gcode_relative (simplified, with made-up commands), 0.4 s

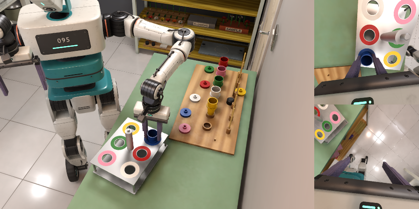R 341 -151 316, 0 0 -100, 0 -100 0, 128. L 490 291 99, 0 0 -100, -46 -89 0, 43. Base. Camera 1232 155 1055, -68 14 -72, 21 98 -1

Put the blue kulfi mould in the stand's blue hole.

T2 G91 G1 X0.1 Y0.3 Z-0.7 A0.0 B0.0 C0.0 S55.8
